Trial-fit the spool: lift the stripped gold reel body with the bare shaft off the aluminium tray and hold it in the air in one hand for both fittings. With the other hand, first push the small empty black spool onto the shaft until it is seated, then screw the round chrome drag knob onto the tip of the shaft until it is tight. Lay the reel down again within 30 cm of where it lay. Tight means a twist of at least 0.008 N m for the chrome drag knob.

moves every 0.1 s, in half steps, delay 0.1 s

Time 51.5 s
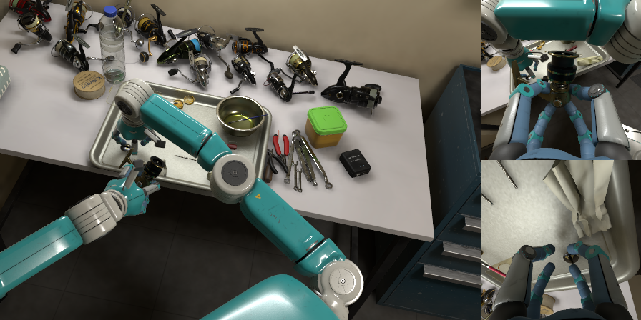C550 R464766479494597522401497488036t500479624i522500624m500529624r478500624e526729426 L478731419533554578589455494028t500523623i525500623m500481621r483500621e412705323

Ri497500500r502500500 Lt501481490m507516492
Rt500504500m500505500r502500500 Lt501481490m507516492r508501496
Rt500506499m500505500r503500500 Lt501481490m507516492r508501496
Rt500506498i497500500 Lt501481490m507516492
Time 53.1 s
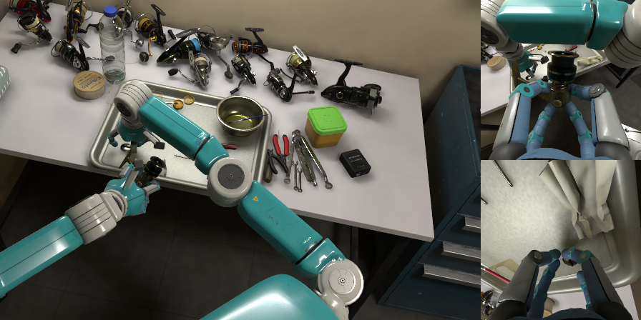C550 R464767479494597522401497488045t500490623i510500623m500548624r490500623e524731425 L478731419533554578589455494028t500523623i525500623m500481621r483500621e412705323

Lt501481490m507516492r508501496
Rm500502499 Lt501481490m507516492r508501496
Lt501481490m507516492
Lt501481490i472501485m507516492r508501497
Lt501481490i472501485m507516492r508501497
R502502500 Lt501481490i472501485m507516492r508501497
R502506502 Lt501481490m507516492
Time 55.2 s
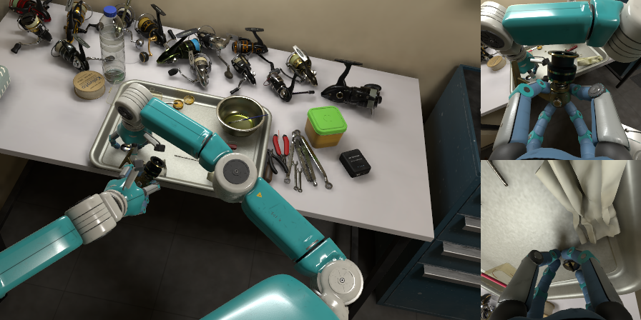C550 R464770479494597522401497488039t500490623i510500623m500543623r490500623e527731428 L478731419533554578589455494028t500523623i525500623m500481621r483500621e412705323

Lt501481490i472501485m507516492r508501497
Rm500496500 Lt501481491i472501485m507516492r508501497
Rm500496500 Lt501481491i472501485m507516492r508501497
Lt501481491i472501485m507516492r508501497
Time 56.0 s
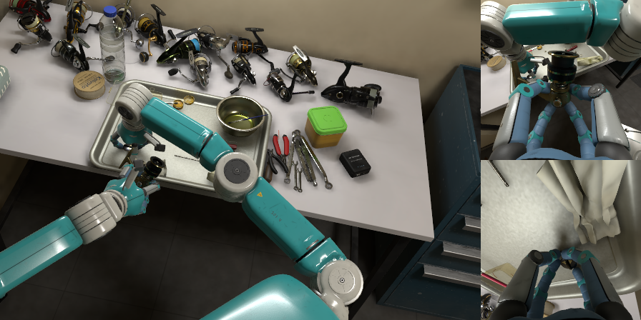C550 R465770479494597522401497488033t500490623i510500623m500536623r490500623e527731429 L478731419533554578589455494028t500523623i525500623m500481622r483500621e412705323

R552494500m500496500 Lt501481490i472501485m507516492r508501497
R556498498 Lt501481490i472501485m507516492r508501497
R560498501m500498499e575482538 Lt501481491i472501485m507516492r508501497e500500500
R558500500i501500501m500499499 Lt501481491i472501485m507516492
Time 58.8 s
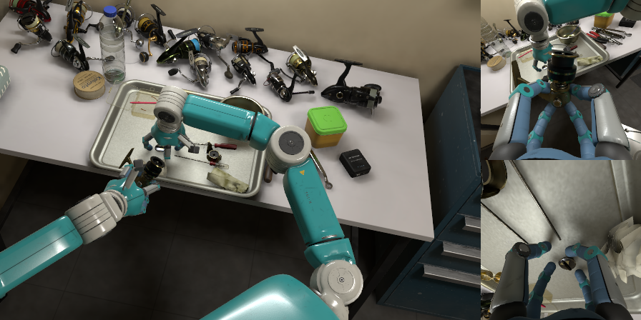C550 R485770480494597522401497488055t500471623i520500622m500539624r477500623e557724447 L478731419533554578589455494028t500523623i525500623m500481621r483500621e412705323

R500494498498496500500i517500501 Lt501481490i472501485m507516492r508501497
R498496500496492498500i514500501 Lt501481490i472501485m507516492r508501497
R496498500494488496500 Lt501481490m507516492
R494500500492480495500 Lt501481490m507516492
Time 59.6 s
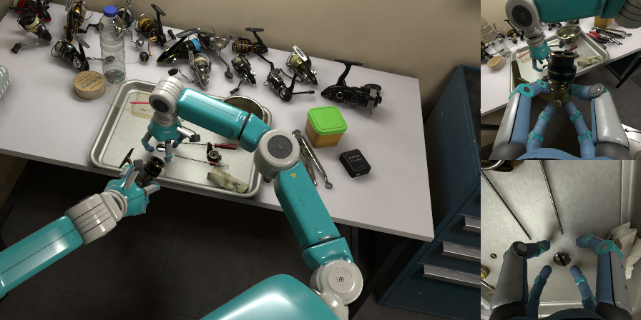C550 R483770481496599510406500465048t500470623i539500623m500531623r469500623e551727445 L478731419533554578589455494028t500523623i525500623m500481621r483500621e412705323

R494504500488474493500i496500501 Lt501481490i472501485m507516492r508501497
R494504500490478493500i495500501 Lt501481490i472501485m507516492r508501497
R498504502494484496500i494500501 Lt501481490i472501485m507516492r508501497
R500506502498492498500i494500500 Lt501481490m507516492
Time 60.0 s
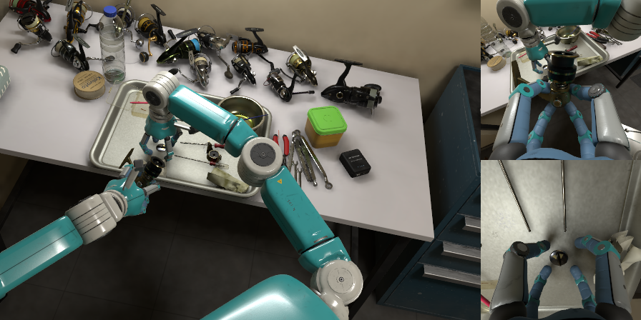C550 R481771480500600501415500448047t500470623i536500624m500530623r469500623e541730440 L478731419533554578589455494028t500523623i525500623m500481621r483500621e412705323

R500506502500496500500i494500500 Lt501481490m507516492
Ri494500500m500501500 Lt501481490m507516492
Ri494500499 Lt501481490m507516492
Ri493500499 Lt501481490m507516492
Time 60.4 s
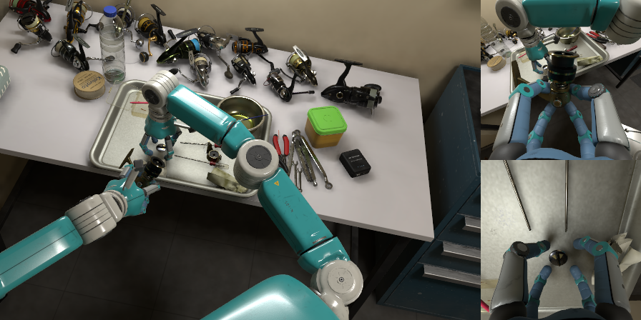C550 R481771480500600499416500445047t500470623i533500624m500530623r469500623e539730439 L478731419533554578589455494028t500523623i525500623m500481621r483500621e412705323

Lt501481490m507516492
Lt501481490m507516492r508501496
R502502502t500504500i494500500m500497501r503500501 Lt501481490m507516492r508501496
R504498504502492500500t500512500i488500500m500489501r511500501 Lt501481490m507516492
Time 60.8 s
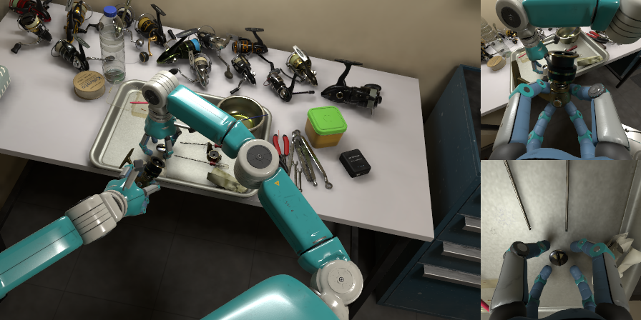C550 R481771480500600500417500445047t500470623i528500623m500530623r470500623e539730439 L478731419533554578589455494028t500523623i525500623m500481621r483500621e412705323

R506494506500484498500t500512500r511500500 Lt501481491i472501485m507516493r508501497
R506492504500488498500t500510500i495500500m500488500r512500500 Lt501481490i472501485m507516492r508501497
R502492500i496500500m500494500r506500500 Lt501481490i472501485m507516492r508501497
Rt500502499i497500499m500497499r503500499 Lt501481491i472501485m507516492r508501497
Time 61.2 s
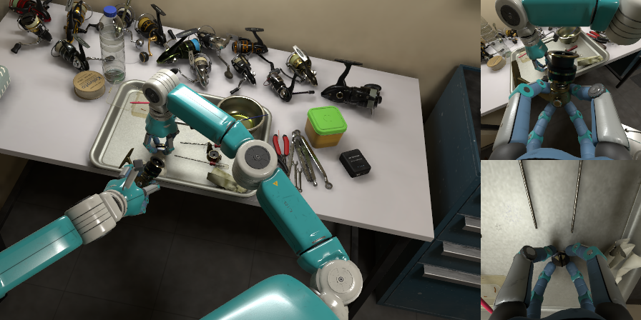C550 R482770481500600500421500438026t500481624i519500623m500520624r480500624e538730438 L478731419533554578589455494028t500523623i525500623m500481622r483500621e412705323

R502494498t500505497i491500496m500492496r508500496 Lt501481491i472501485m507516492r508501497
Rt500508495i486500493m500487493r513500493 Lt501481491i472501485m507516492r508501497
R502492498t500509495i486500493m500487493r514500493 Lt501481491i472501485m507516492
R502478496 Lt501481490i471501484m507516492r508501496
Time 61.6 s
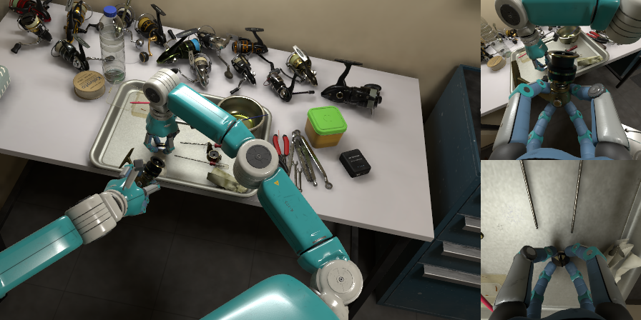C550 R482770481500600500421500438023t500482623i518500623m500519623r481500623e539730439 L478731419533554578589455494028t500523623i525500623m500481622r483500621e412705323

R505460492r513500494 Lt501481490i471501484m507516492r508501496
R509434481500490502500t500508497 Lt501481490m507516492r508501496
R512414469498476506500m500488495 Lt501481490i472501485m507516492r508501497
R517404463493452514500e542448507 Lt501481490i472501485m507516492r508501497
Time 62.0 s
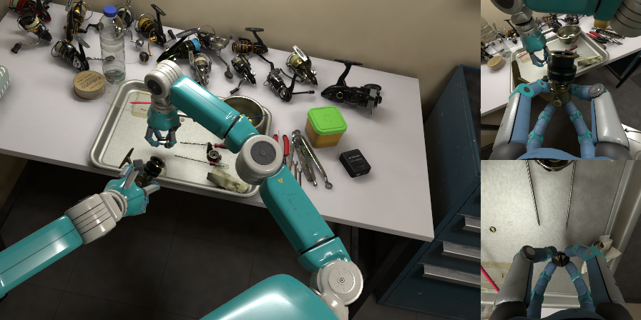C550 R483759479499600500425499434023t500482623i517500623m500519623r481500623e540726438 L478731419533554578589455494028t500523623i525500623m500481622r483500621e412705323

R517402459493428519500 Lt501481490i472501485m507516492r508501497
R515408457494416524500 Lt501481491i472501485m507516492
R513420459496414524500 Lt501481490i472501485m507516492r508501496
R511428459500416526500 Lt501481490i472501485m507516492r508501496
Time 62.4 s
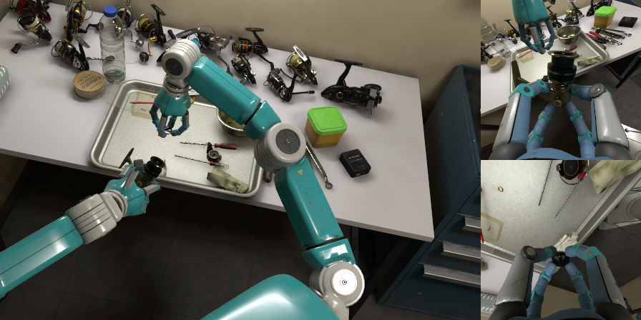C550 R486739470486599492471488405023t500482623i517500623m500519623r481500623e550716440 L478731419533554578589455494028t500523623i525500623m500481622r483500621e412705323

R509432455502416530500e540480505 Lt501481490i472501485m507516492r508501496
R510438451506418533500 Lt501481491i472501485m507516492r508501497
R508440448510418533500 Lt501481491i472501485m507516492r508501497
R506442444513420535500 Lt501481490i472501485m507516492r508501497
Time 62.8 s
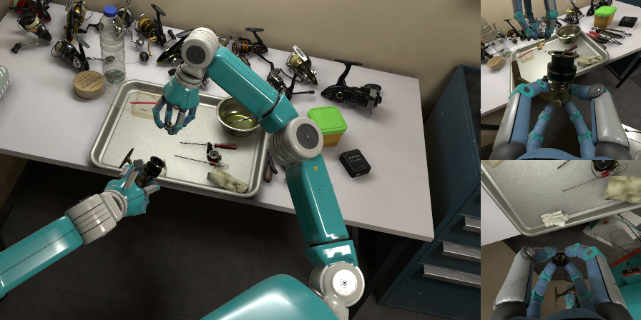C550 R488725459472594482536493407023t500482623i517500623m500519623r481500623e558711442 L478731419533554578589455494028t500523623i525500623m500481622r483500621e412705323

R507442440515422537500 Lt501481491i472501485m507516492
R507444432517422539500 Lt501481491m507516492
R506446422519424542500e529502508 Lt501481491m507516492
R504464416519438538500e533506511 Lt501481490m507516491r508501496
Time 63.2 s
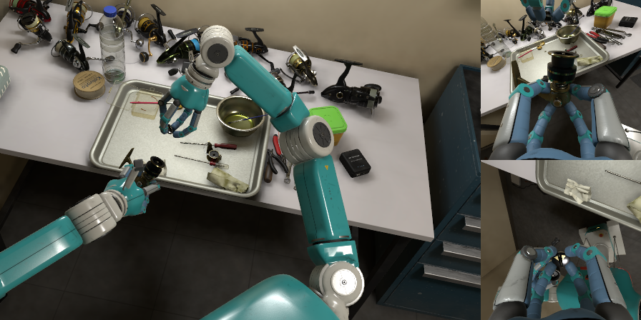C550 R490713445459587472581521445023t500482623i517500623m500519623r481500623e565712444 L478731419533554578589455494028t500523623i525500623m500481622r483500621e412705323

R505480414516452529500 Lt501481490i471501484m507516491r508501496
R503494432509472517500 Lt501481490i471501484m507516492r508501496
R501502454 Lt501481490m507516492
R500502476 Lt501481490i472501485m507516492r508501497
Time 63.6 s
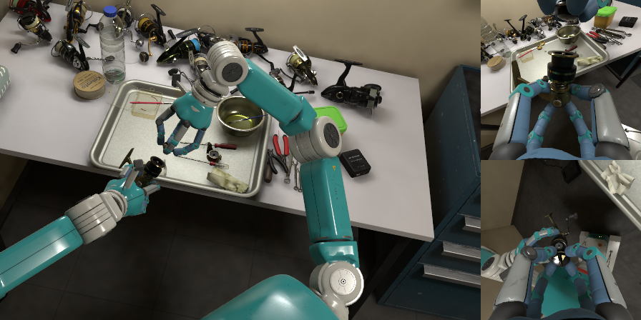C550 R491709429453582467588540474023t500482623i517500623m500519623r481500623e570713446 L478731419533554578589455494028t500523623i525500623m500481621r483500621e412705323

Lt501481490i472501485m507516492r508501497
R500498498 Lt501481490i472501485m507516492r508501497
Lt501481490m507516492
Rt500508496i487499494m501489495r513499494 Lt501481490m507516492
Lt501481490m507516492r508501496
R500498498i487499494m501489495r513499494 Lt501481490m507516492r508501496
R492508499500498498500i487499494m501488495r513499494 Lt501481490m507516492
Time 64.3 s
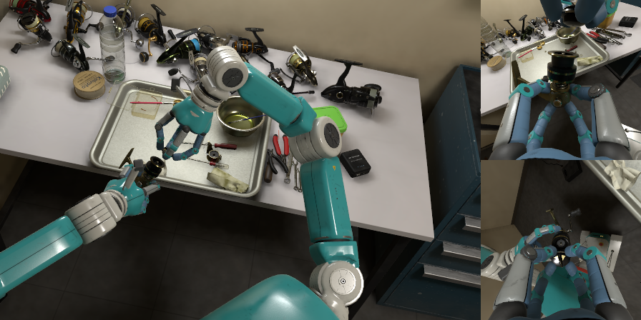C550 R490710427453582467588540473023t500483623i517500623m500519623r481500623e570714446 L478731419533554578589455494028t500523623i525500623m500481621r483500621e412705323

R482520501498498498500i487499494m501488495r513499494 Lt501481490i472501485m507516492r508501497
R482522499i487499494m501489495r513499494 Lt501481490i472501485m507516492r508501497
R488518495i487499494m501489495r513499494 Lt501481490i472501485m507516492r508501497
R492510493498504498500i487499494m501488495r513499493 Lt501481490m507516492
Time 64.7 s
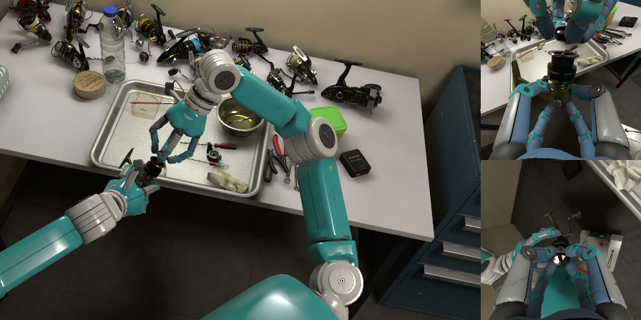C550 R487714427454582466588539473023t500483623i517500623m500519623r481500623e568716447 L478731419533554578589455494028t500523623i525500623m500481621r483500621e412705323

R496504496492514493500i487499494m502488495r513499493 Lt501481490m507516492
R500500496481538487500i487499494m502488495r513499494e508492499 Lt501481490m507516492
R500500496468562477500i487499494m502489495r513499494 Lt501481490m507516492r508501496
R500500496456578471500i487499494m502489495r513499494e516484495 Lt501481490m507516492r508501496
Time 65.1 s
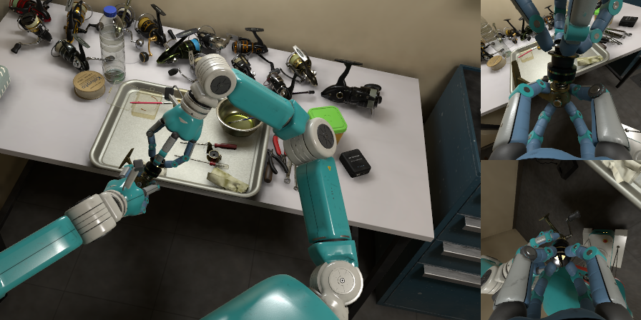C550 R486716427454582466586531459023t500483623i517500623m500519623r481500623e569716447 L478732419533554577589455494028t500523623i525500623m500481621r483500621e412705323

R500502496450586468500i487499494m502489495r513499494 Lt501480490m507518491r510501496
R502500496450590468500i487499494m502489495r513499494 Lt501478488i468501481m507521489r513501494
R502500496454586468500i487499494m502489495r513499494e515482493 Lt501476487i466501479m507524487r516501492
R500500496471554480500i487499494m502489495r513499494 Lt501475486m507525485r517501491
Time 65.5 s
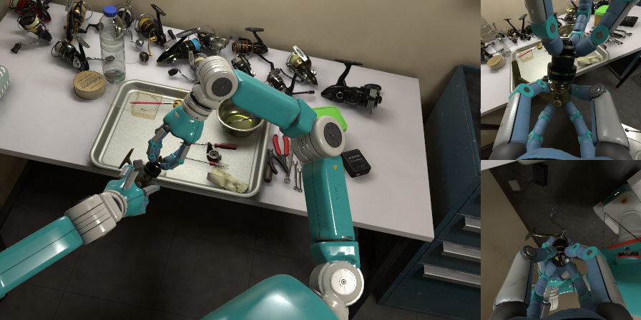C550 R486716426453582467545490411023t500483623i517500622m500519623r481500623e572712446 L478732419533554577589455494028t500522622i525500623m500481622r484500621e412706323

Ri487499494m502489495r513499494 Lt501481490i473501486m507517491r509501496
Ri487499494m502489495r513499494 Lt501480490m507518491r509501496
R500500498i487499494m502489495r513499494 Lt501478488i470501483m507521488r512501494
Ri487499494m502489495r513499494 Lt501476487i466501479m507524486r516501492
Ri487499494m502489495r513499494 Lt501475486i465500478m507525485r517501491
Rt500506497i490499496m501491497r510499496 Lt501475486i466500479m507525485
R500500498t500502499i497500499m500497499r503500499 Lt501475486m507525485
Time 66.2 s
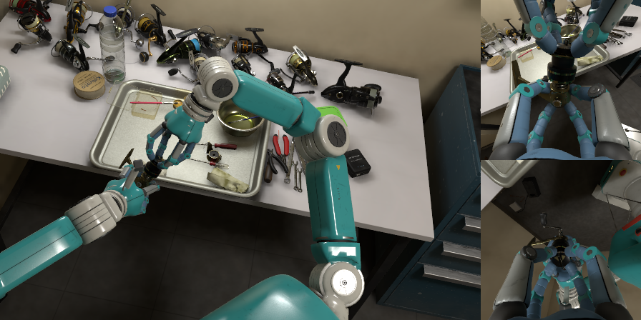C550 R486716426452582468521475405023t500483623i517500622m500519623r481500623e573710445 L478732419533554577589455494028t500522622i525500622m500481622r484500621e412706323

R500498498t500499500i501500500m500501500r499500500 Lt501475486m507525485
Rt500498500i502500500m500502500r498500500 Lt501475486m507525485
R502498498t500497500i503500500m500503500r497500500 Lt501478488i469500483m507522488r513501494
Rt500497500i504500501 Lt501482491i474501487m507516492r507501497
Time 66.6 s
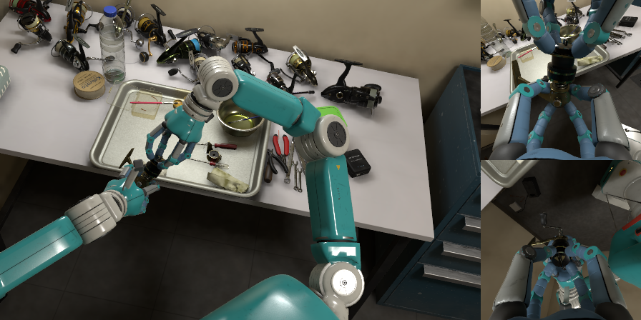C550 R486716426452582468521475405027t500481623i518500622m500521623r479500623e573710445 L478731419533554578589455494028t500522622i525500622m500481622r484500621e412706323

R500498500500500500500 Lt501482491m507516492
Ri502500500r499500500 Lt501481491i473500486m507516492
Lt501481491i471500485m507516492
R502496498r501500500 Lt501481491m507516492
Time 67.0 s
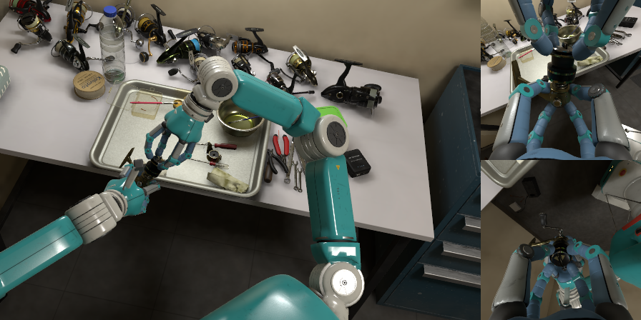C550 R486716426453582468521475405032t500478623i522500623m500523623r477500623e573710445 L478731419533554578589455494028t500523623i525500623m500481622r483500621e412705323

Rr501500500 Lt501481490i471500484m507516491
Rt500499500i501500500r501500500 Lt501481491m507516492
Rr499500500 Lt501481491m507516492
Rt500504500i497500501m500496500r504500500 Lt501481491m507516492
R502496498m500495500 Lt501481491m507516492
R502494498i496500500m500495500 Lt501481490m507516492
R502492498t500504500i494500500m500495500r501500500 Lt501481490m507516492
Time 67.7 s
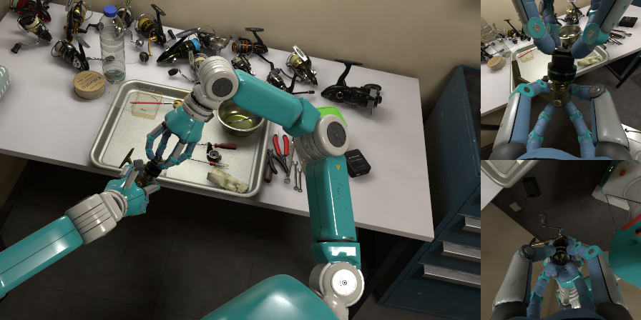C550 R487716426453582468521475405027t500480623i520500623m500520624r479500623e573710445 L478731419533554578589455494028t500523623i525500623m500481622r483500621e412706323

R500492498496506496500t500503499i495500498m500495498r505500498 Lt501481490m507516492
R500494498479538482500t500506497i491500496m500490495r510500496 Lt501481491i472501485m507516492
R500498498458574471500t500505497i493500496m500492495r508500496e507480490 Lt501480490m507518491r510501496
R502498498450590466500t500505498i493500497m500492497r507500498 Lt501478488i469500482m507521489r513501494
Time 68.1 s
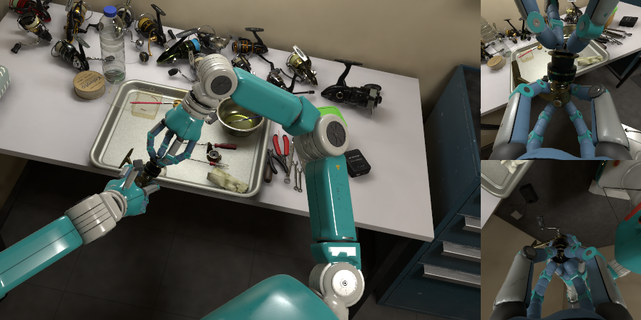C550 R487715426454583468500464407017t500484622i515500622m500515622r484500622e573709444 L478732419533554578589455494028t500523623i525500623m500481622r483500621e412706323

R502498498449594464500t500503499i493500497m500493497r507500497 Lt501480490i472501485m507517491r509501496
R500498498449596464500t500504499i492500497m500491497r509500497e509480489 Lt501481491i473501486m507516492r508501497
R500498500449594464500t500505498i490500496m500490496r510500496 Lt501481491m507516492
R502498498449594464500i489500495m500489495r511500495e509478487 Lt501481491i472501485m507516492
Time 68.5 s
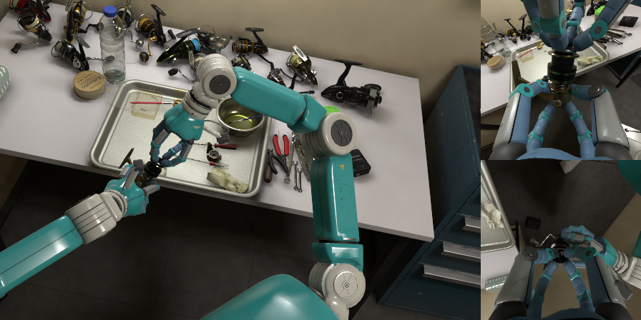C550 R487715426454583468432444452016t500486622i515500622m500515622r484500622e575704442 L478732419533554577589455494028t500523623i525500623m500481622r483500621e412705323

R500500498448594466500 Lt501481490i471501484m507516492
R500498498448594466500 Lt501481490i470501483m507516491
R502500498449594464500e507480484 Lt501480489m507518490r510501495
R502500498447596464500 Lt501481490i472501485m507516492r508501496
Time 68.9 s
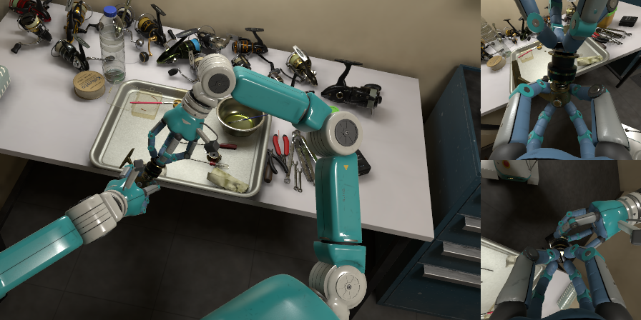C550 R487715426455583468412464531013t500488620i515500622m500515622r484500622e577700439 L478732419533554577589455494028t500523623i525500622m500481622r483500621e412705323

R500498498448594466500 Lt501480490i470500483m507518491r510501495
R500498498448594466500e500500502 Lt501478488i467500480m507521488r513501493
R500498498449594464500 Lt501476487i466500479m507524486r516500492
R502500498449594464500e500502502 Lt501478488i470500483m507521488r513500494
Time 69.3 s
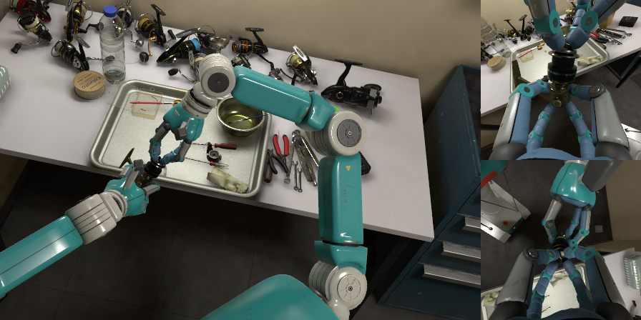C550 R487715426454583467453509588013t500488620i515500622m500515622r484500622e578697437 L478731419533554578589455494028t500522623i525500622m500481622r484500621e412705323

R502500496449594464500 Lt501476487i468500481m507524486r515500492
R502500498449594464500e500502500 Lt501481491i475500487m507516492r507501497
R500498496449594464500e498506504 Lt501479489i472500485m507519490r511500495
R500500496449594464500 Lt501481491i473500486m507516492r507500497
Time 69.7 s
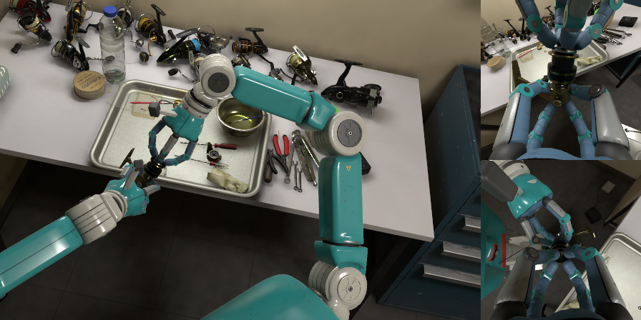C550 R487715426454583467527548583013t500488620i515500622m500515622r484500622e578697437 L478732419533554578589455494028t500522623i525500623m500481622r484500621e412705323

R502498496452588466500 Lt501481491m507516492
R502498496471554480500 Lt501481491m507517492
R500498498490518493500 Lt501481490i471500484m507516491
Lt501481490m507517491
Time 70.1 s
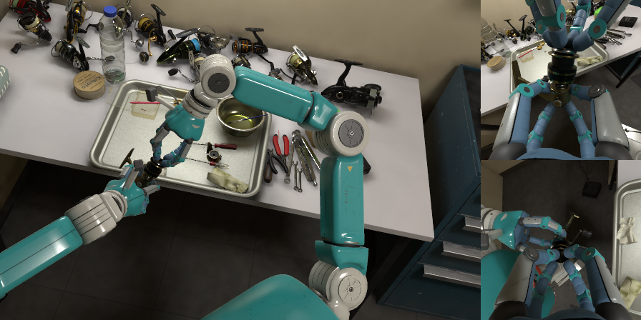C550 R487715426454583468571556543013t500488620i515500622m500515622r484500622e579696436 L478731419533554578589455494028t500523623i525500623m500481622r483500621e412705323

R500498498500500500500 Lt501481490i472500485m507517491
Lt501481490m507516491
Lt501481490m507516491r508500496
Rt500499500i494500497m500495497r506500497 Lt501481490m507516491
R502496498t500492502i504500500m500504500r497500500 Lt501481491i473500486m507516492
Rt500487503i510500501m500510501r491500501 Lt501481491m507516492
R502494498504494502500t500487502i511500501m500512501r489500501 Lt501481490i472500485m507516492
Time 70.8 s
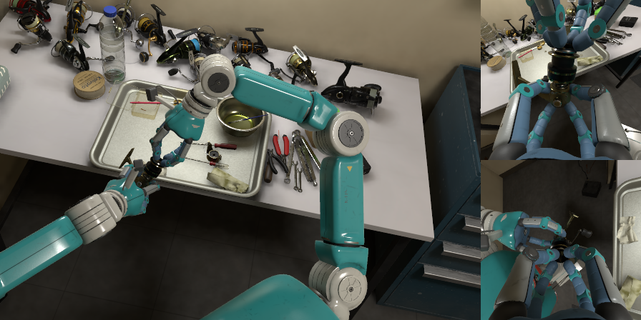C550 R487715426454583467571556542015t500487621i515500622m500515622r484500622e579696436 L478731419533554578589455494028t500523623i525500623m500481621r483500621e412705323

R502494498521462514500t500491501m500509501r492500501 Lt501481490m507516492
R502496498540428527500t500497500 Lt501481490m507516492
R500498500548412532500m500501500e493518514 Lt501481490m507516492
R500496498550410534500 Lt501481490m507516492
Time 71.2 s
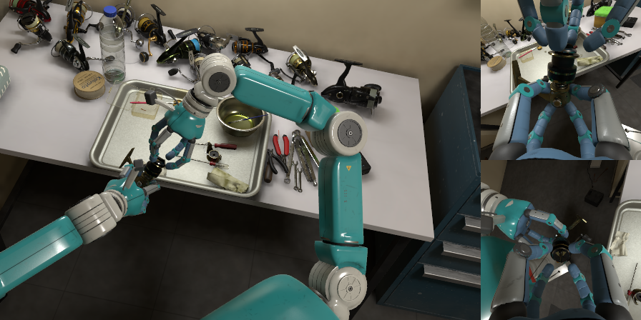C550 R487714426454583468549554568038t500474623i525500623m500526623r475500623e578698438 L478731419533554578589455494028t500523623i525500623m500481621r483500621e412705323

R500496496550410534500 Lt501481490m507516492r508500497
R502498500550410534500 Lt501481490m507516492
R500498500550410534500e491516509 Lt501481490m507516492
R500496498550410534500 Lt501481491m507516492
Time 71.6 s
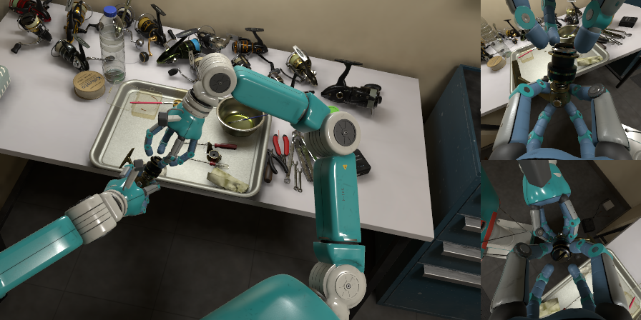C550 R487714427454583468479525594038t500474623i526500623m500526623r474500623e576703441 L478731419533554578589455494028t500523623i525500622m500481621r483500621e412705323

R500496496550410534500 Lt501481491m507516492
R502498498550410532500 Lt501481491m507516492
R502498498550410532500e491514507 Lt501481490m507516492
R500496498550410534500 Lt501481490m507516492
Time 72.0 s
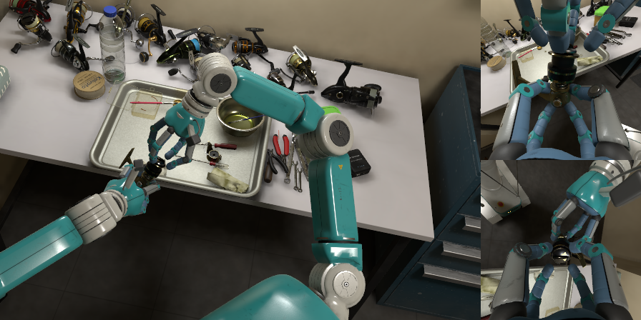C550 R487714426455583468422480559038t500474623i526500623m500526623r474500623e574707443 L478731419533554578589455494028t500523623i525500622m500481621r483500621e412705323

R500496498550410534500 Lt501481490m507516492
R500498498550410534500 Lt501481490m507516492
R500496498550410534500e491518507 Lt501481490m507516492
R502496498550410534500 Lt501481490m507516492
